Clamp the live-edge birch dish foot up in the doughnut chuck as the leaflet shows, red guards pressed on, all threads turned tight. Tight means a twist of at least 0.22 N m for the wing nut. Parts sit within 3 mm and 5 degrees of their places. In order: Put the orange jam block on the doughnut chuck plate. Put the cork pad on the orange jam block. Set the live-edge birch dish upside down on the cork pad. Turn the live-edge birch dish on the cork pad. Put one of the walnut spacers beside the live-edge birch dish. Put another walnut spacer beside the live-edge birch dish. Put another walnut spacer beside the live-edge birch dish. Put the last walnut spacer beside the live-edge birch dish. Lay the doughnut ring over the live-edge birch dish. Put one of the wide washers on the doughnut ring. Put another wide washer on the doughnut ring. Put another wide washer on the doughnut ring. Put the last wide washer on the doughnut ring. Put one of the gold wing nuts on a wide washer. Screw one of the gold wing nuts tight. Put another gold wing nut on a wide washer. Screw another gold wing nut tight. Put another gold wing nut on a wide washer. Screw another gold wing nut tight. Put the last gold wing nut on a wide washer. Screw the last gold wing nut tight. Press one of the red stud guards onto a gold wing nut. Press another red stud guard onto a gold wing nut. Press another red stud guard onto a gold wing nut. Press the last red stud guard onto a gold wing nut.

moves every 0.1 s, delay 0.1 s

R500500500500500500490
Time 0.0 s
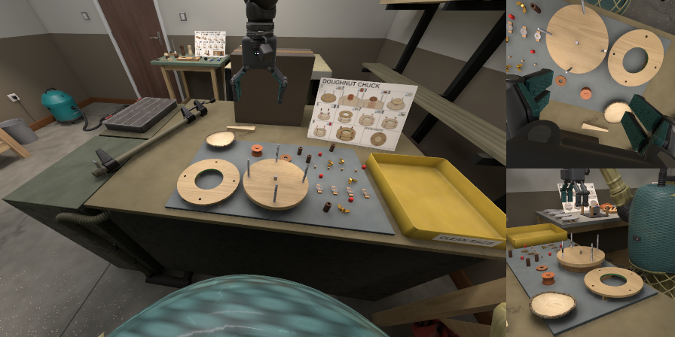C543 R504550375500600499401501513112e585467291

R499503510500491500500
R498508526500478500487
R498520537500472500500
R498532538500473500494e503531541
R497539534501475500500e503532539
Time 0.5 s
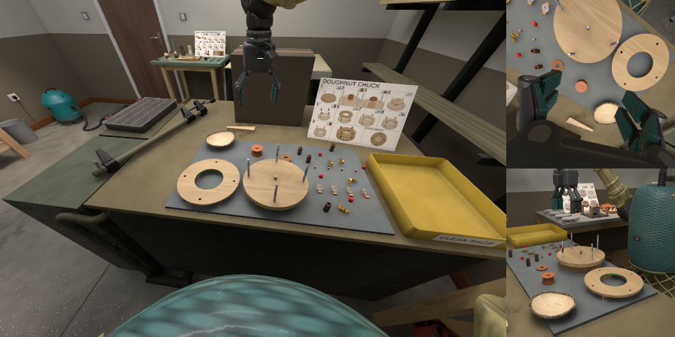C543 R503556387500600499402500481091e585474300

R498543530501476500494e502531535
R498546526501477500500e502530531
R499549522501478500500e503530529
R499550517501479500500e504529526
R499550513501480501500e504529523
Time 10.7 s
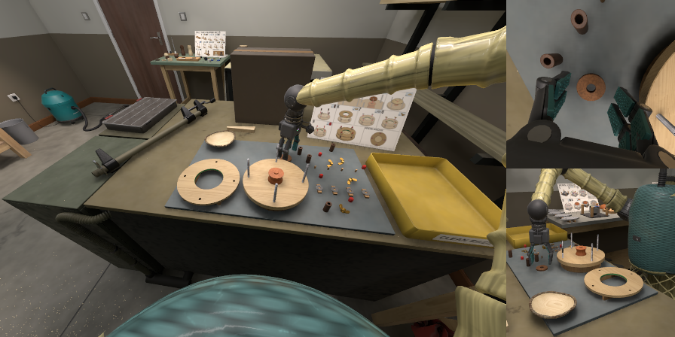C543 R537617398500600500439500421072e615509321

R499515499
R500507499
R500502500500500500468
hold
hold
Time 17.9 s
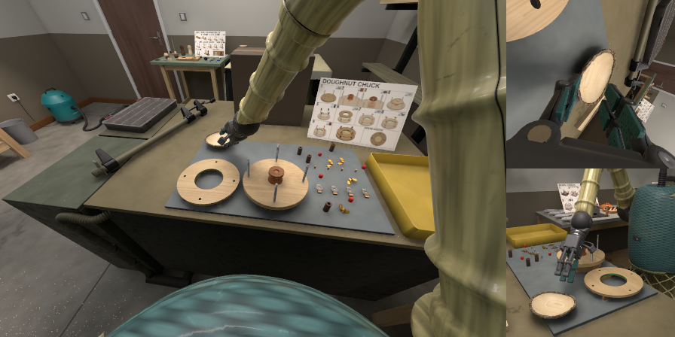C543 R472605409461567563465426557041e535475305

R497524504500500500478
R495526506
R496520507500500500489
R496513507e495511512
R495510507e497510511
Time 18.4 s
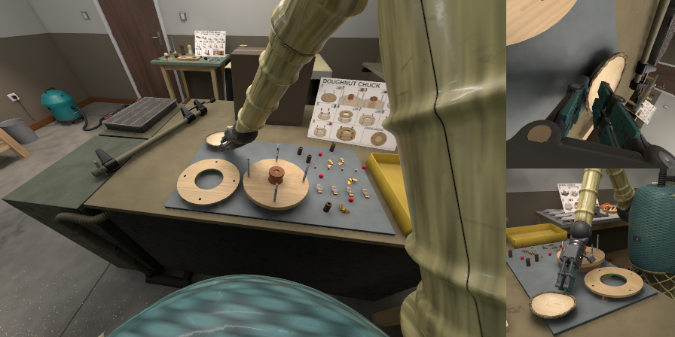C543 R470615411461567563465426557019e531481311

R495510508e497509509
R495509508e496509508
R497505505e497505504
R499501501500501500481e498501501
hold
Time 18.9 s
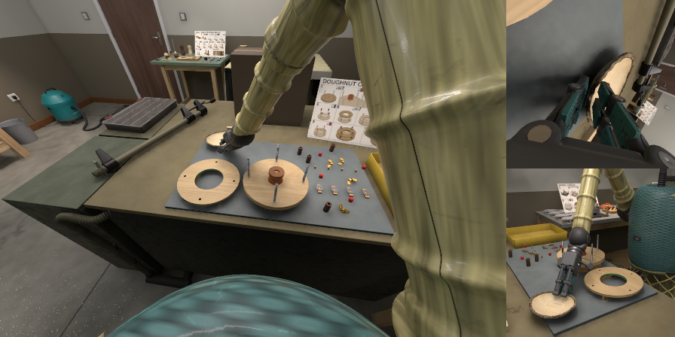C543 R468620415461567563465426557019e529486316

hold
hold
hold
hold
R500480500
R501461499499500502500
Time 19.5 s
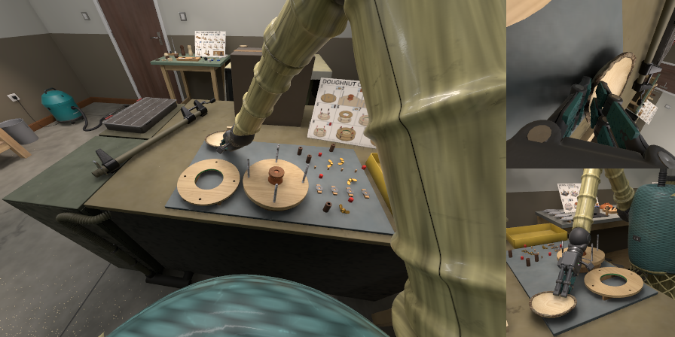C543 R468620415461567563465426557011e529486316

R503456497497501509500
R504463496494502517500e571495505
R506468497493502521500e584506512
R509470494492502521500e590514513
R511472491490501521500e590521512
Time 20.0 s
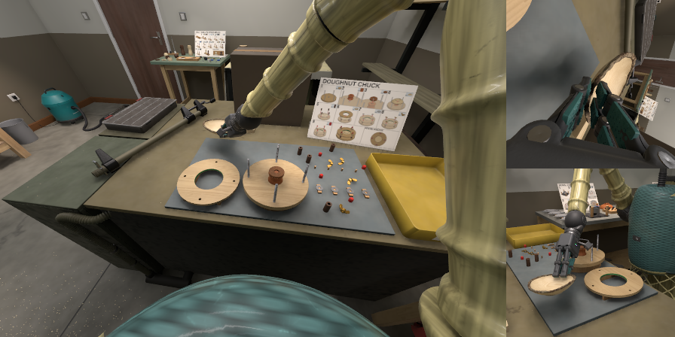C543 R469600413450563560482425564011e555480314

R513474490489500520500e587528509
R515475489487500520500
R517476486485500520500
R520476485484499520500
R524476482480498521500
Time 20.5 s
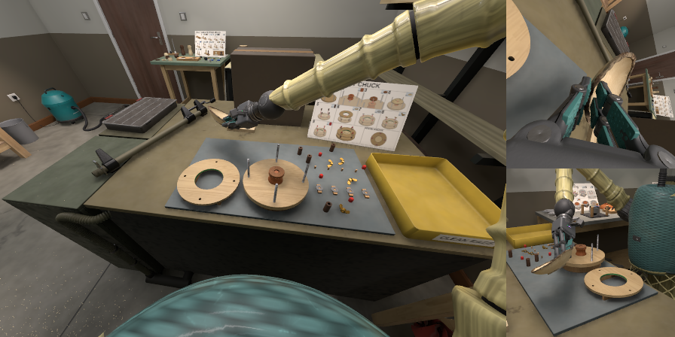C543 R476586407430553548509440580011e598494317

R528476478476497522500
R531477475473496522500
R532479474472495520500
R532482474470493518500
R531484473469492516500
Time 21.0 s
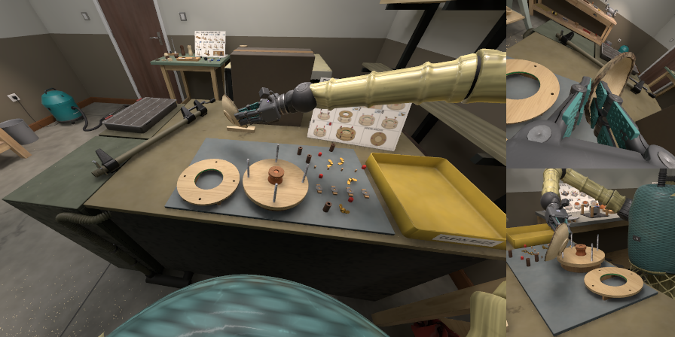C543 R491574395411539523520487597011e634519312

R531486474468492513500
R531488474467491510500
R530491474467490507500
R529493475467489505500
R529494476467488502500
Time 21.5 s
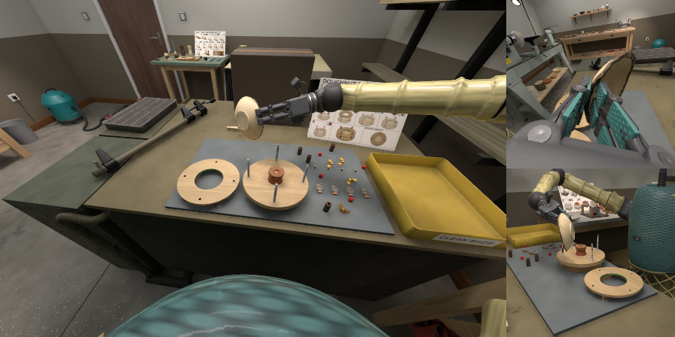C543 R508566381403523490503547588011e648527304

R528496476467487500500
R526498477467487498500e501501500
R525501478468486497500
R523504481469485495500
R519507483469485493500
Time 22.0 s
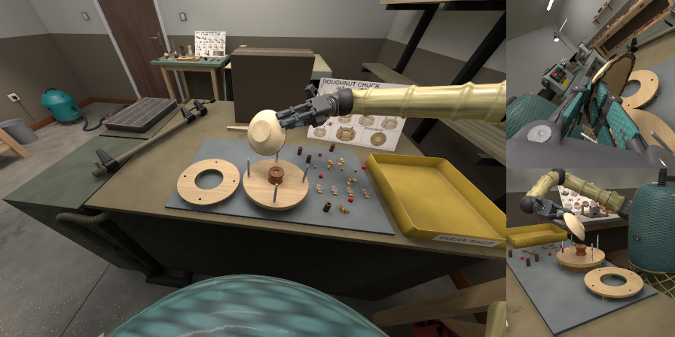C543 R524565368409508459489589544011e649527302

R514512487472485491500
R510518491477487492500e486505519
R504525496486491495500e490510517
R501529499494496498500e495513513
R499526499e498512509
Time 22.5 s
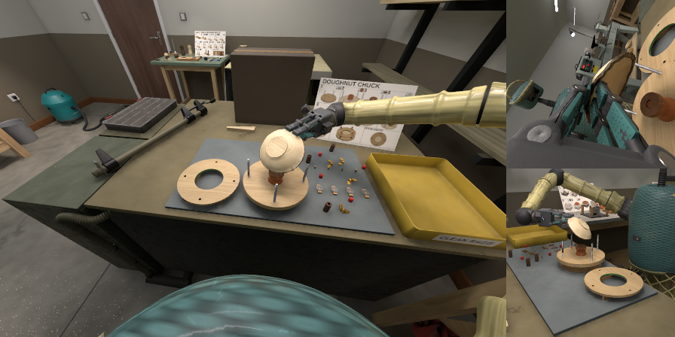C543 R531572362421497438496600499011e644528309

R499521499
R500515500
R500511500
R499507500
R499503499
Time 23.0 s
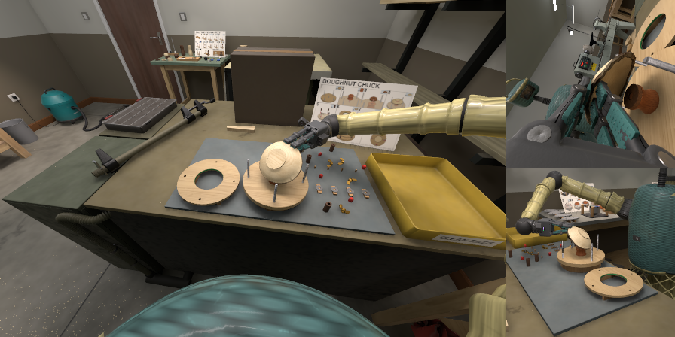C543 R531583362422496438497600498011e643533313

hold
R500500500
hold
hold
hold
R499507500
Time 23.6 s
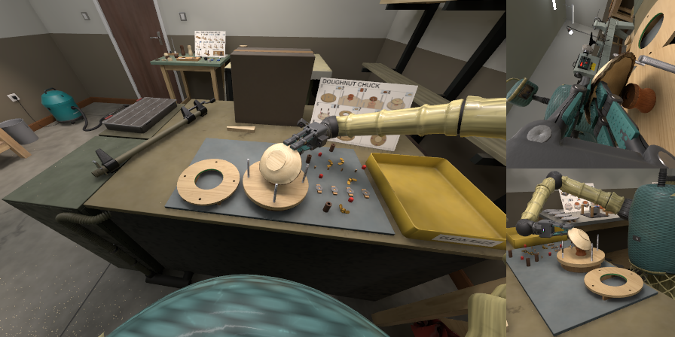C543 R531584362422496438497600498011e643533313

R499514500499500501500
R499516501
R500514501
R500510500
R500507500500500499511
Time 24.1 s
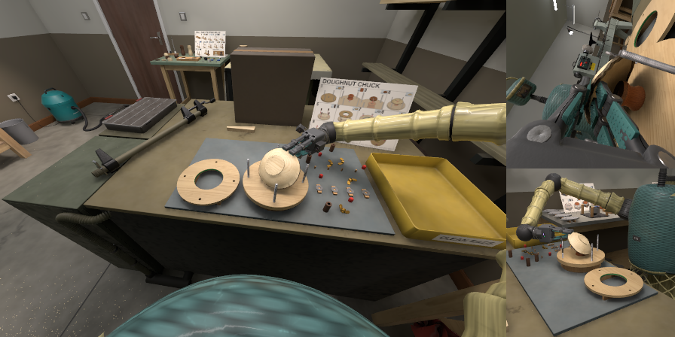C543 R531590363422495438496600497011e642536315

R502503502501500498500e502502499
R504501504502500497513e502499498
R505503504503500497500
R504505503503500497503
R502507502503500496500
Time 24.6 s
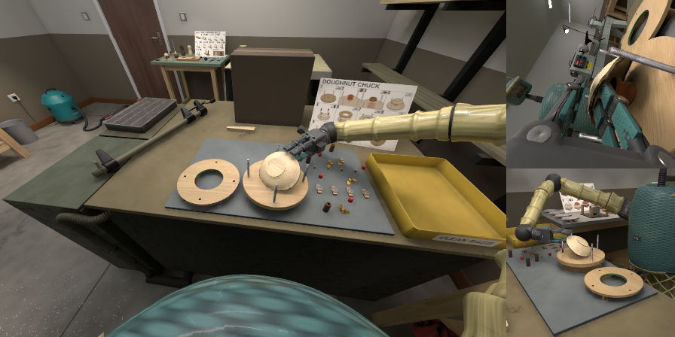C543 R533593364422499438499600499025e642537315

R501506501503500496503
R500505501503500496500
R500506500503500496503
R500506500503500496500
R500506500502500496500
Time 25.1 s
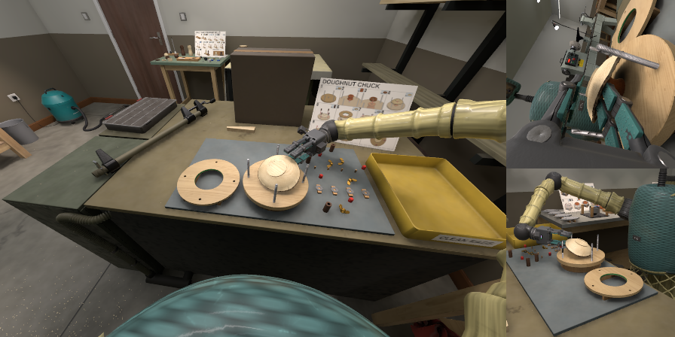C543 R534596365422508438507600505034e641534315

R499506500502500496503
R498507499503500497506
R498506499503500497500
R499506499503500496500
R498506499503500496500
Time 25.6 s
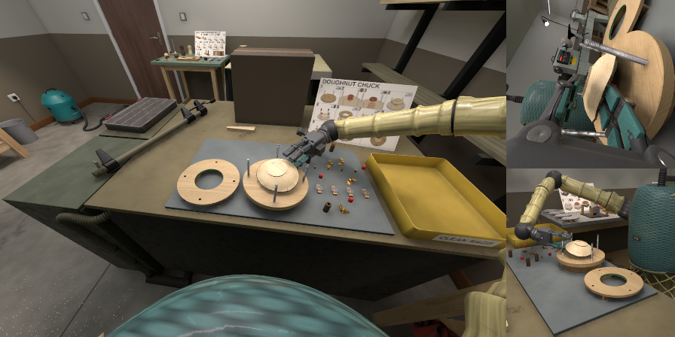C543 R533600364423516438513599509040e640532315

R498506498503500496505
R498507498503500496500
R497506498503500496500
hold
hold
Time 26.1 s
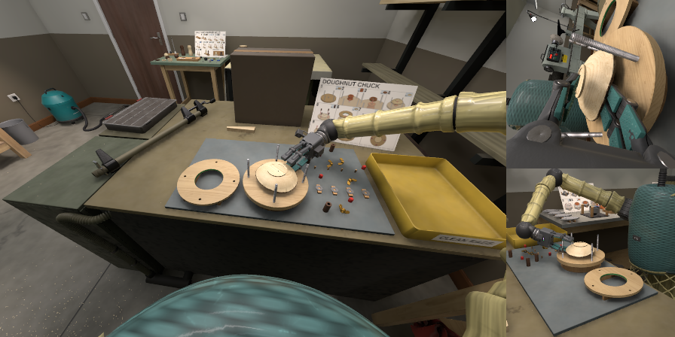C543 R532603364424525440520597515045e638529315

R500500500
hold
R501500501
R505498504
R511496508e504503497
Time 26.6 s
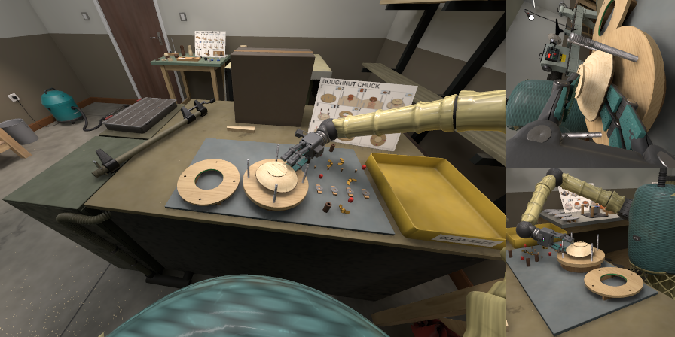C543 R533604364425525440520597515045e638528315

R514495511
R513495510
R506497506
R501499502
hold
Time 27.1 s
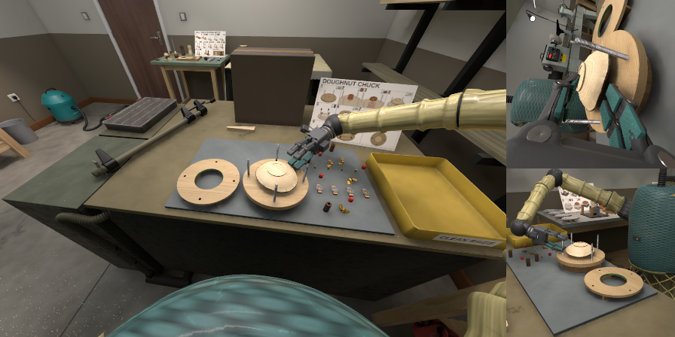C543 R538601368424526440520597515045e639529314

hold
R499485499504495496504
R498472497508488492512
R494470494512480489500e472465504
R492476493515475486509e464464507
R491480492519473486500e461462505
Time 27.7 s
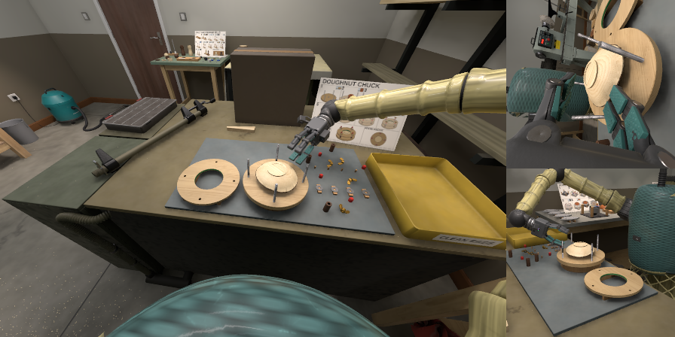C543 R538593367438539432526592529057e632519315

R488482490521472488507e462461500
R486484488522472490500e466463496
R485487487522472492508e470466491
R484490487522472495500e476469487
R483492487523472497507e482472485
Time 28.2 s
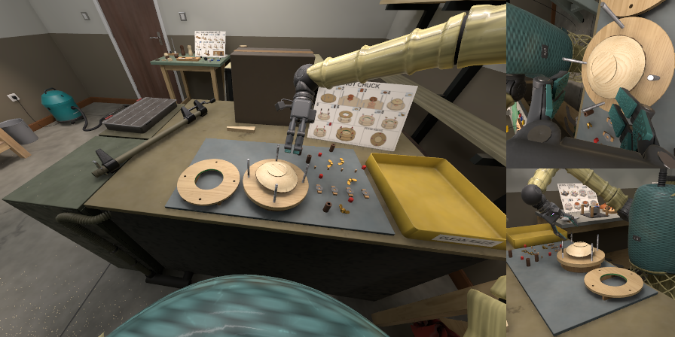C543 R531584361485574435516567573082e614499313

R483497487524473499500e490476483
R483502488523473502500e497481482
R485509490522473505503e505488484
R487514492522473507500e513495485
R491520494521473510500e523503487
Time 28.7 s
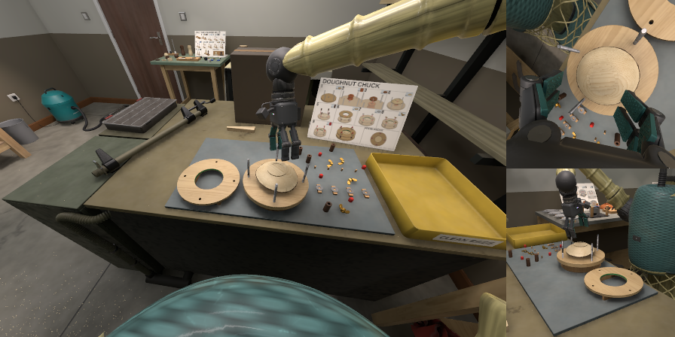C543 R523584355509596472471529591092e609488305

R495521497519475511500e528510489
R498514499512485508500
hold
hold
R499500500
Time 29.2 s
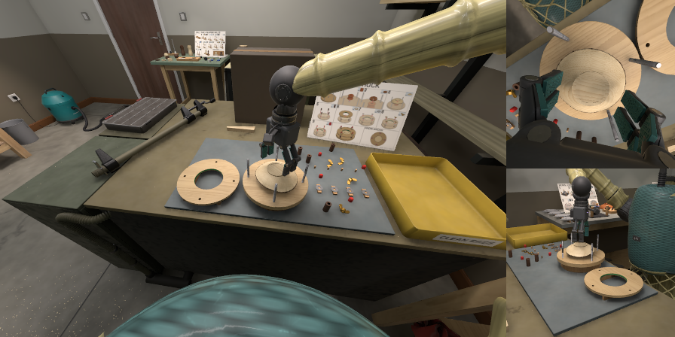C543 R520592353500600500439500579092e618490301

R500502500500500500486
R501509501
R502515502
R501514502
R500509501e500504506
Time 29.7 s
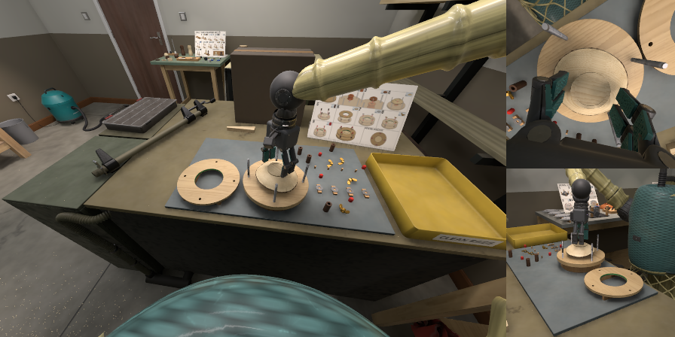C543 R520595354500600500439500579078e618491302

R500504500e501503504
Re500501501
hold
R499499499500500500483
hold
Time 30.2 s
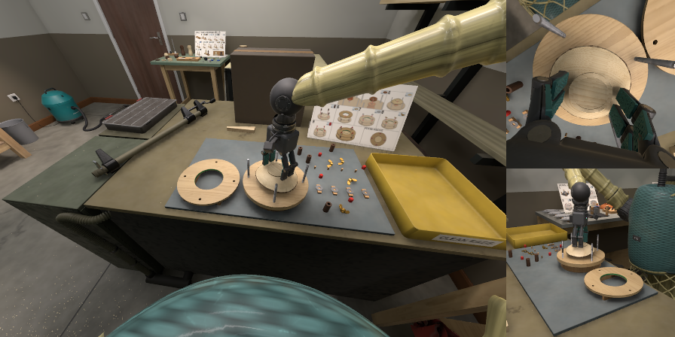C543 R520598354500600500439500579078e618492303

R500500500
hold
hold
hold
R500500500500490500500
R499499500500480500500e507511505
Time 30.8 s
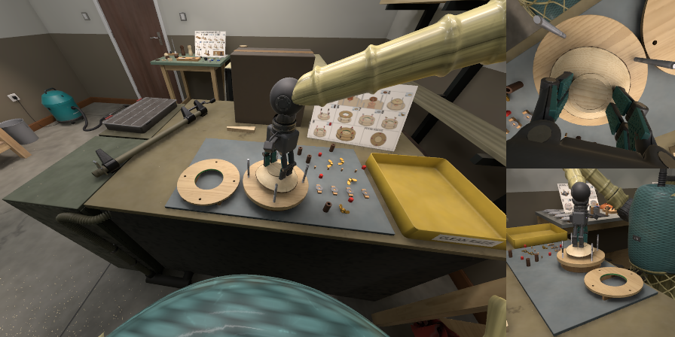C543 R520598354500600500439500579065e618492303

R499499500500474499500
R500499500500471499500e510515507
R499499499500470500500
R499500499500470500500e510515507
R499500500500469500500
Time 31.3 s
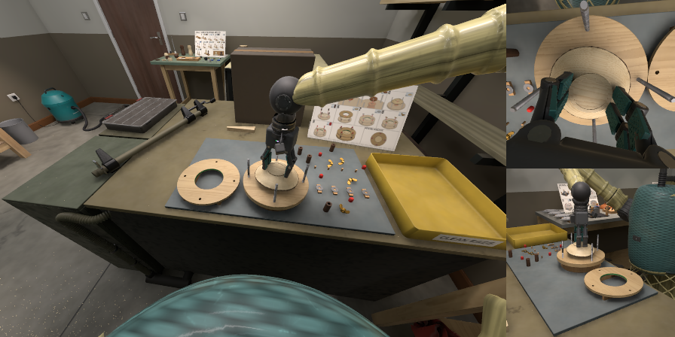C543 R520598354500600500409500542065e623499306

R499500500500469500500e508515507
R500500500500470500500
R500500499500470500500e507514506
R499500499500470500500
R499500500500470499500e506514507
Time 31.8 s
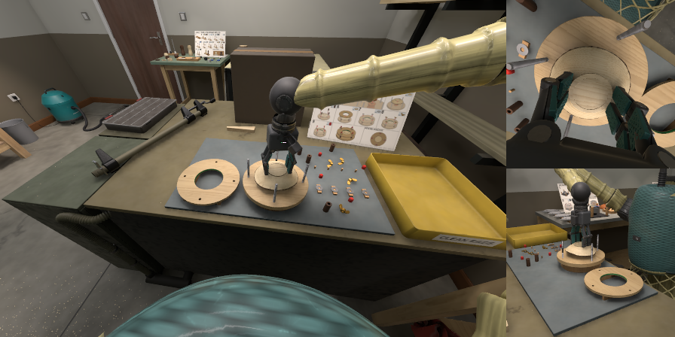C543 R520598354500600500401500485065e627507310

R499500500501474500500
R499501500500479500500
R500501499500488500500
hold
R500500500
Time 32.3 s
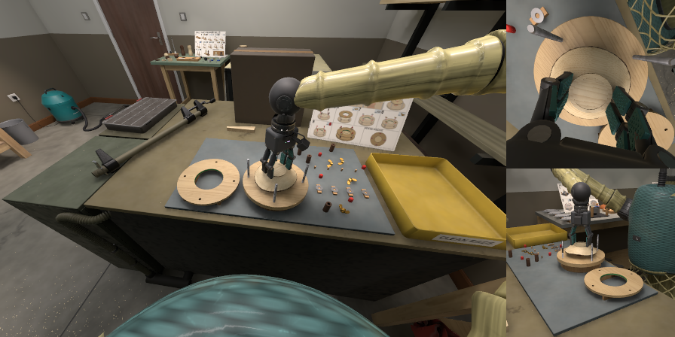C543 R520598354500600500417500445065e629512312

hold
hold
R499500500500500500512
hold
hold
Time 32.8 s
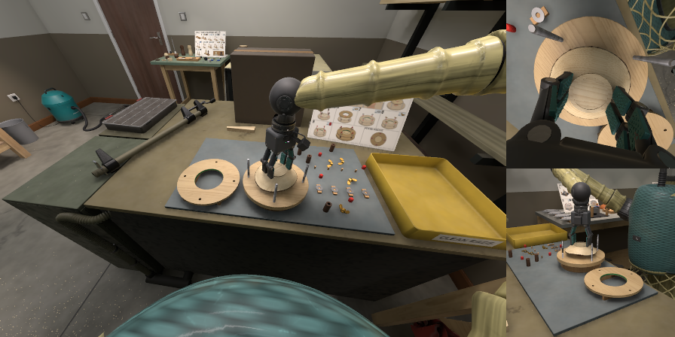C543 R520598354500600500417500445069e629512312

hold
hold
hold
R506479496500496500494e507496490
R514460492500492499484e516493480
R528458483501488500500e528497469
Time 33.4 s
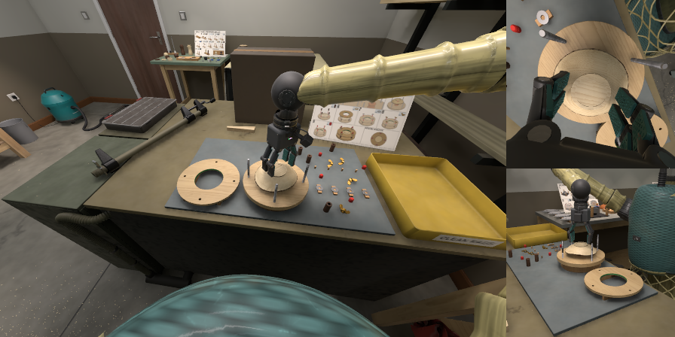C543 R522592352500600500419500441068e630511310

R540469477500486500492e539505462
R549481473500485499500e544513459
R551492472500485499491e545520458
R550505472499486499500e544527458
R548517473499486499497e540533461
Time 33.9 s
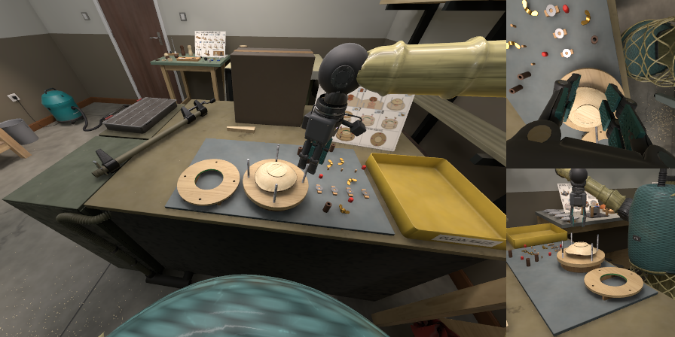C543 R545581340499600501437501422043e651515290

R541532477499486499500e534536469
R531544482499486499500e527535478
R519550489499487499500e518530489
R510545495500490499500e510523498
R503527498500494499500
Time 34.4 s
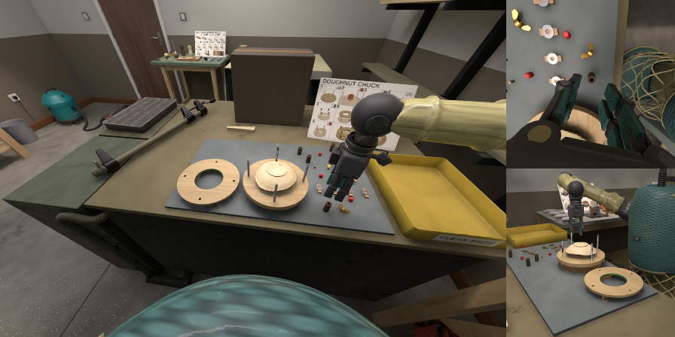C543 R561601330500600500459500409040e668533275

hold
hold
R500499500
R500502500500500500492
R499514500
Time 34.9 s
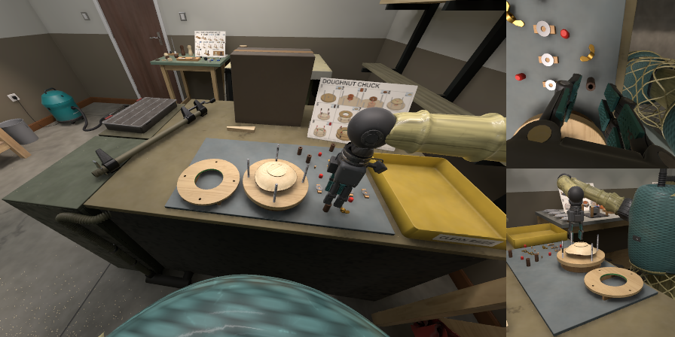C543 R562605330500600500462500408040e669536276

R498525500
R499526500
R500520500e502510504
R500510499
R500503499500501500477
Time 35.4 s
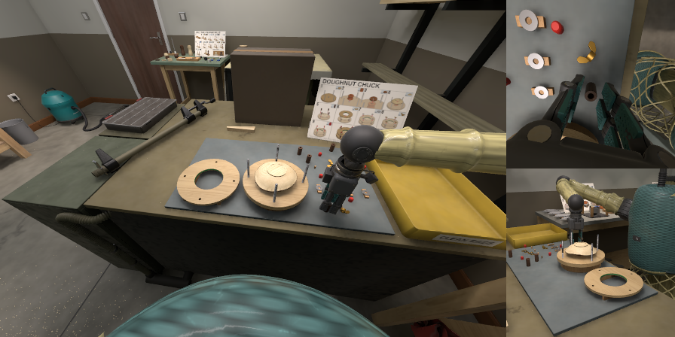C543 R562616330500600500462500408032e669540279

hold
hold
hold
hold
hold
R496478501500498500495
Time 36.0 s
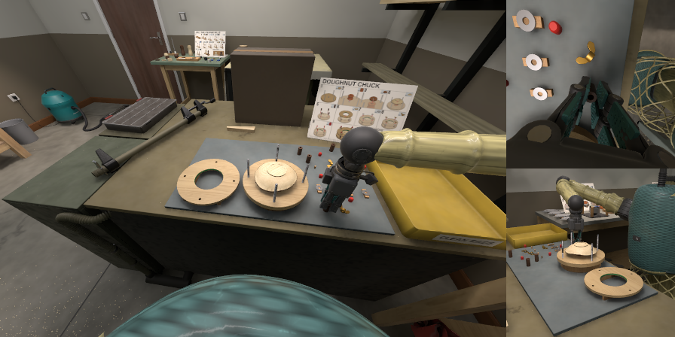C543 R562616330500600500461500408013e669541279

R492456503500497500500e494481499
R482448506500497500500e487474508
R472452510500496500500e479470519
R462459515500496500500e471467529
R457464517500496500500e465468534
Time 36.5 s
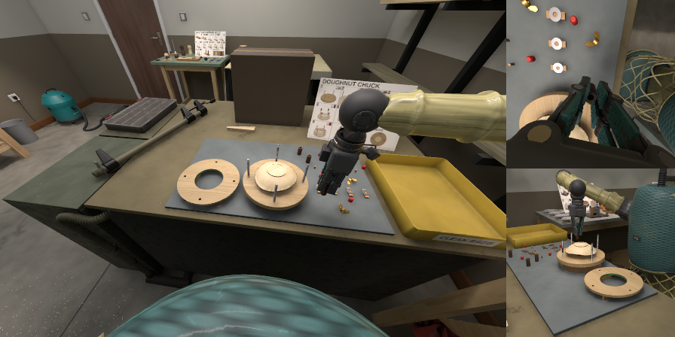C543 R553595333500600501467501406013e664530282

R453469518500495500500e462470535
R451473518500495501500e460474535
R449478519500496501500e458477535
R448481519500496501500e456479534
R448484520500496500500e454483534
